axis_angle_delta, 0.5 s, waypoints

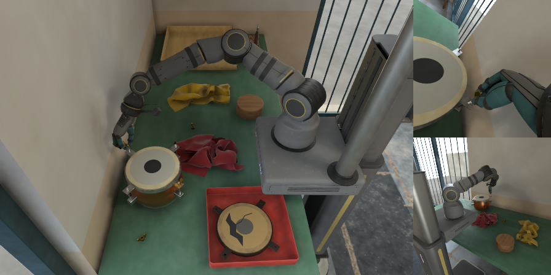R 618 43 182, 0 0 -100, 67 74 0, 5, tips 13 30 105, 18 47 105, 3 49 106. Base. Camera 339 726 945, 1 -69 -73, -100 -2 0

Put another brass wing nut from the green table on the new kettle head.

position: 0.0 0.0 -0.8; rotation: 0.38 -0.92 -0.03 0.2; gripper: 0.0; thumb: 0.0 1.0 -0.3; index: 0.0 -0.4 -0.1; middle: 0.0 -0.7 -0.3
base: 0.0 0.0 0.0
